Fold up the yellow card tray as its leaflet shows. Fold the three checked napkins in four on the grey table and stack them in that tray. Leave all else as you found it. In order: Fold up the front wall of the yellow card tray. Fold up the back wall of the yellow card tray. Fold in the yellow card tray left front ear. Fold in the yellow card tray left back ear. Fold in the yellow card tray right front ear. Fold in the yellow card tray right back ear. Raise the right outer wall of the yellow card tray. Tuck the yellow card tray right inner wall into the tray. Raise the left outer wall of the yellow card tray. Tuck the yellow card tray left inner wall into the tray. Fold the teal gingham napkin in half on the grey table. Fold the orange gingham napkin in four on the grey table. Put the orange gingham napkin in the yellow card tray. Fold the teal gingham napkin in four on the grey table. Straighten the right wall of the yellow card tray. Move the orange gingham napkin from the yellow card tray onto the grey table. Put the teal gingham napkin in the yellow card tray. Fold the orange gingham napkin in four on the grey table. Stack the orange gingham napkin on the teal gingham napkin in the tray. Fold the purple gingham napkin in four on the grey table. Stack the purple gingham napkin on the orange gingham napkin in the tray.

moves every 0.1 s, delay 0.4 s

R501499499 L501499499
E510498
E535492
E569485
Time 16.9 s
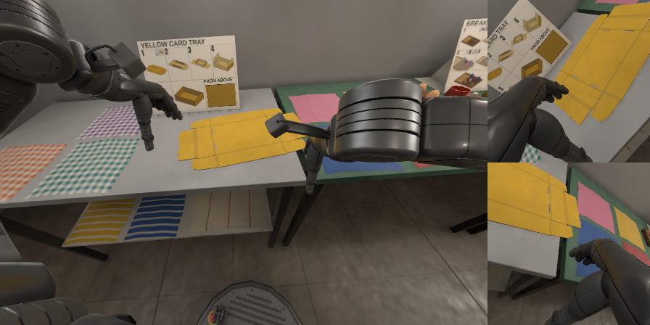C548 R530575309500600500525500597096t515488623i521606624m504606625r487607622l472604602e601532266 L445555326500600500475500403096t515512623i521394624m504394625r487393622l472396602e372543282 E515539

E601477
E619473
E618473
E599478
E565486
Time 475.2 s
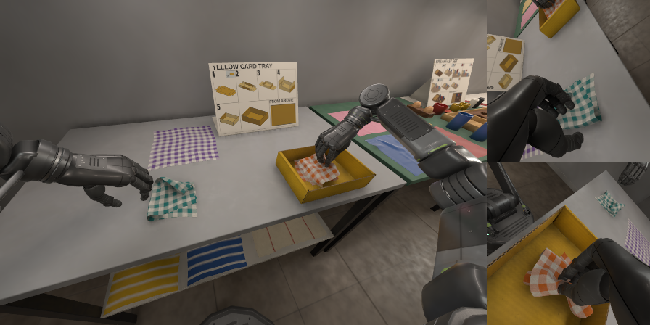C543 R571592350500600500411500455000t514538625i522551626m501552626r488547621l472549609e609558292 L432582302494599512411500454038t515480624i521427625m504427625r487426622l472424609e364547229 E482534

R505503500500502501500
R504503500500503502500
R504503500499503502500
R504503499499503502500
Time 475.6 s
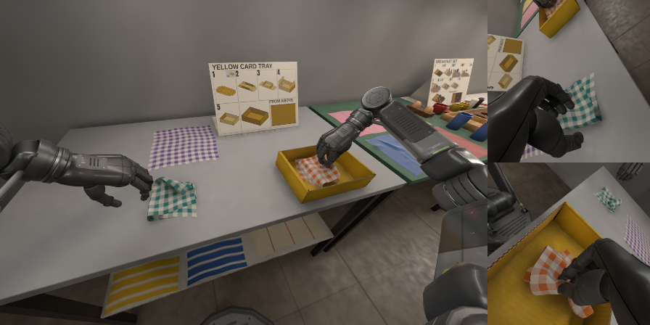C543 R573593350499600500409499459000t515538625i522551626m501552626r488547621l472549609e610558291 L432582302494599512411500454038t515480624i521427625m504427625r487426622l472424609e364547229 E482534

R504503499
R504503499500502501500
R504503500500503502500
R504503500499503502500
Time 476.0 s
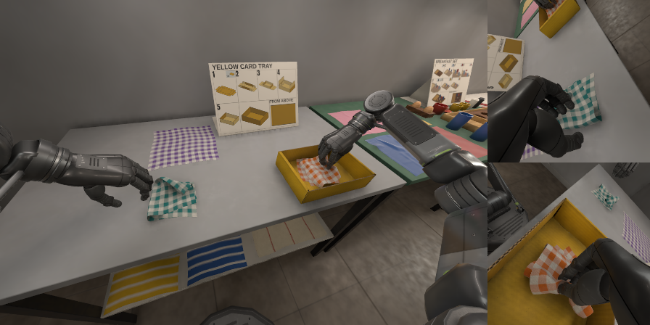C543 R575595351497600499408497462000t515538625i522551626m501552626r488547621l472549609e610559290 L432582302494599512411500454038t515480624i521427625m504427625r487426622l472424609e364547229 E482534

R504503499499503502500
R504503499499503502500
R504503499
R503502500500502501500
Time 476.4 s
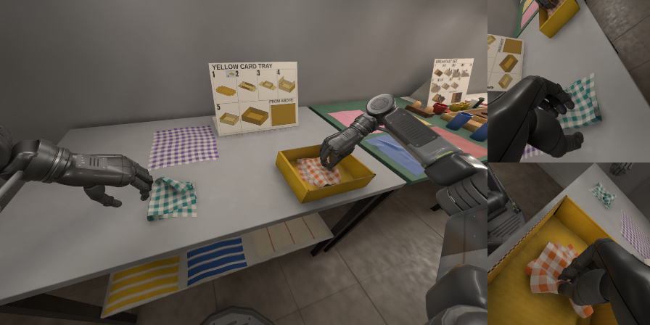C543 R576597351495600499407495465000t515538625i522551626m501552626r488547621l472549609e611559289 L432582302494599512411500454038t515480624i521427625m504427625r487426622l472424609e364547229 E482534

hold
hold
hold
R499499499501500498500t505540479i496477489r500501500l500500501
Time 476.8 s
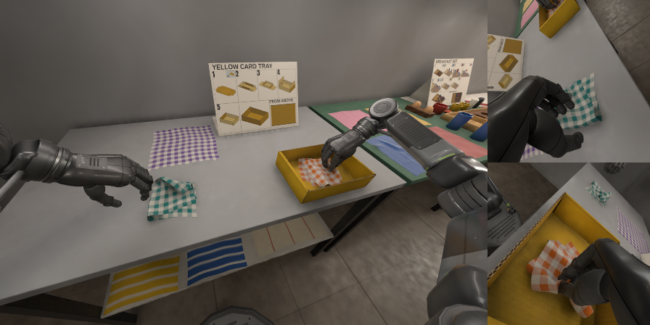C543 R578599351492600497405492469000t515538625i522551626m501552626r488547621l472549609e612560288 L432582302494599512411500454038t515480624i521427625m504427625r487426622l472424609e364547229 E482534

R500500499501500496500t503526488i498489495m503495496r499507501l499506501
R501500499t501502497i499506499m503508499r499516501l499514501
R502500499t500488499i499515500m502514500r500518500l500516500
R502499500t500485500i499517500m502514500r501512499l501515500
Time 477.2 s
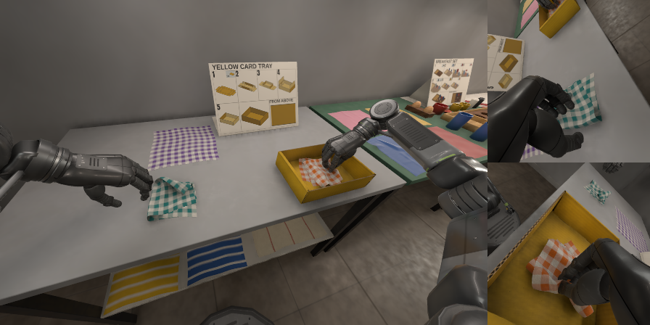C543 R579599351492600498405491470000t515538625i522551626m501552626r488547621l472549609e612560288 L432582302494599512411500454038t515480624i521427625m504427625r487426622l472424609e364547229 E482534

R503499500t500486501i499513500m501510500r501508499
R502498500t500495500i500505499m500503499r500504500
hold
R500498499i500499500m500499500l500501499
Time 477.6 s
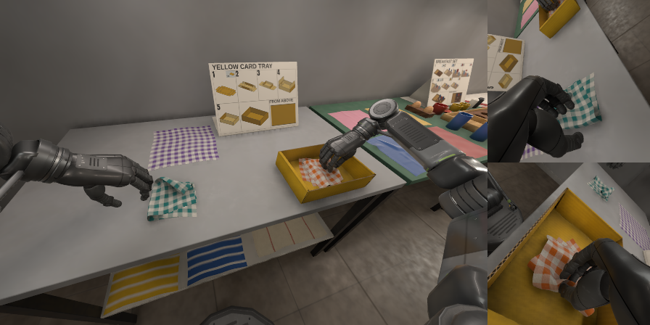C543 R579600351495600498405495470005t515538623i521556625m504559625r487561622l471561610e612560288 L432582302494599512411500454038t515480624i521427625m504427625r487426622l472424609e364547229 E482534

R500498499
hold
hold
hold
R499492499
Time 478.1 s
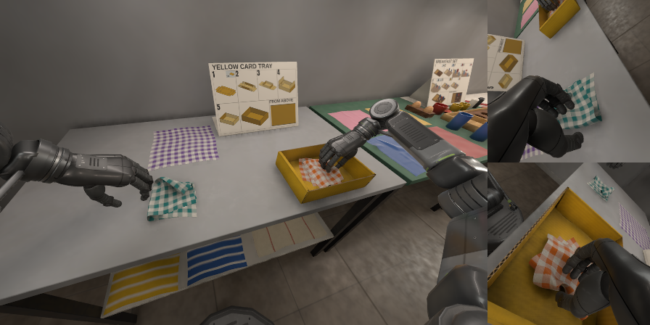C543 R580600352495600498405495470028t515525624i521568625m504568625r488568622l473570610e612560288 L432582302494599512411500454038t515480624i521427625m504427625r487426622l472424609e364547229 E482534

R499486499501500499500
R498477498501500498500
R498472498501500498500
R497467498501500498500e498489504
R494467498501500497500e497488504
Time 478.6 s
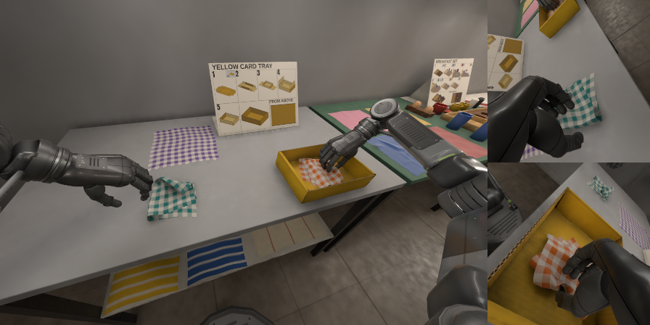C543 R580599352495600498405495470028t515525624i521568625m504568625r488568622l473571609e612560288 L432582302494599512411500454038t515480624i521427625m504427625r487426622l472424609e364547229 E482534

R487469496500504497500
R480472495500507498500
R475477494500511500500
R472482493500512500500
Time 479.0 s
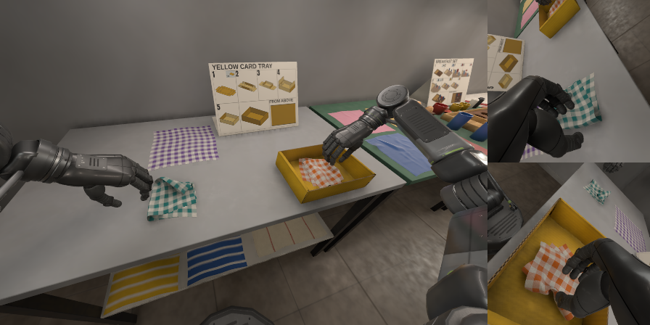C543 R580591351497600499405497470028t515525624i521568625m504568625r488568622l473571609e611557289 L432582302494599512411500454038t515480624i521427625m504427625r487426622l472424609e364547229 E482534

R471485493500511500500
R473487494500510500500
R478489495500508501500
R484491496500506501500
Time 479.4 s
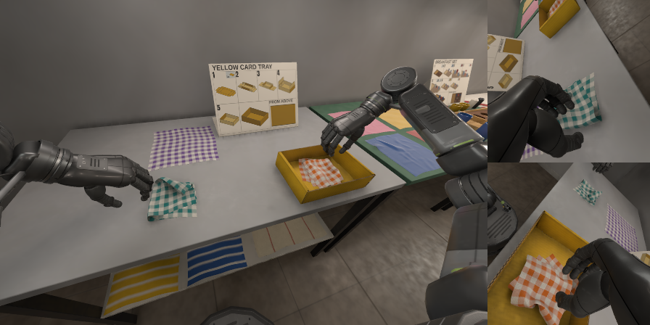C543 R575580351500600500403500476028t515525624i521568625m504568625r488568622l473571609e611554289 L432582302494599512411500454038t515480624i521427625m504427625r487426622l472424609e364547229 E482534

R491494497501504501500
R496497498
R499499499500500500500
hold
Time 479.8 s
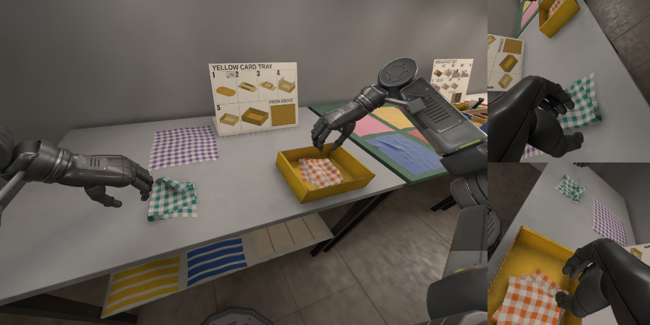C543 R563574348500600500400500492028t515525624i521568625m504568625r488568622l473571609e612554288 L432582302494599512411500454038t515480624i521427625m504427625r487426622l472424609e364547229 E482534

hold
Rt500499501i500502501
Rt500492502i499511502m500493496r500495498l500498500
Rt500478502i497524502m501479477r501479485l503486495
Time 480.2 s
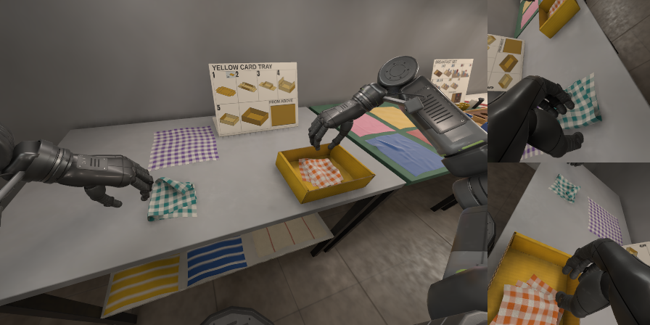C543 R560573348500600500400500495028t515525624i521568625m504568625r488568622l473571609e612554288 L432582302494599512411500454038t515480624i521427625m504427625r487426622l472424609e364547229 E482534

Rt500469499i495529499m501477461r502473467l506474482
Rt501471497i496526496m502487460r502479457l507471460
Rm501498475r502492465l502483459
Rt500492498m500500488r501499478l500497473
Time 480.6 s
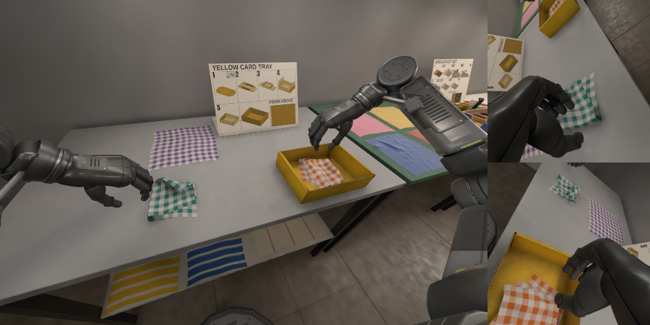C543 R560573348500600500400500495033t515521626i520575627m504563622r488565620l473569609e612554288 L432582302494599512411500454038t515480624i521427625m504427625r487426622l472424609e364547229 E482534

Rm500499495l500500492
Rm500499497r500501495l501500496
R500499498500501500500t500505501i499495501l501500497
R500500497500503500500t500511501i499489501
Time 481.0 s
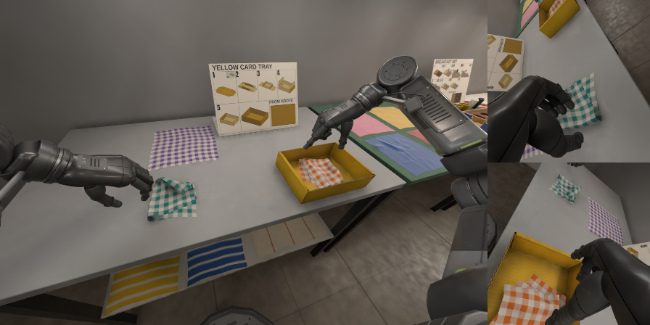C543 R560573348500600500400500495071t515489623i516605624m506545578r490539573l479538566e612554288 L432582302494599512411500454038t515480624i521427625m504427625r487426622l472424609e364547229 E482534

R500502496500506500500t500512501i499489501
R500503494500509500500t500513500i500488500
R500504493500510500500t500512500i500487500
R500504493500511500500t500513500i500487500
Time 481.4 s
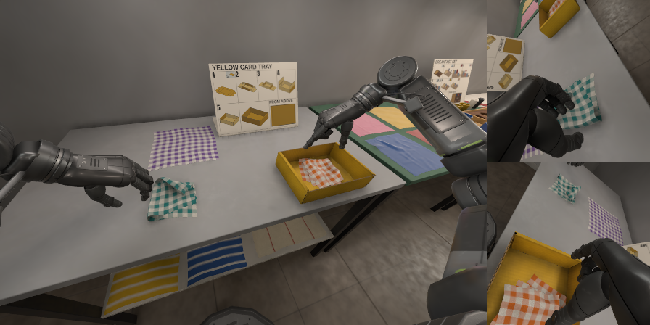C543 R560573348500600500400500496067t515491624i515602625m506544574r490540566l479539560e612554288 L432582302494599512411500454038t515480624i521427625m504427625r487426622l472424609e364547229 E482534

R500504493500512500500t500507500i500494500
R500504493501512500500t501518499i502484499m500500497r500500498l500500498
R501505493501512500500t500502500i500498500m501500500r499500500l500499500
R500505493500512500500t501509499i501490499m500500499r500500499l500500499
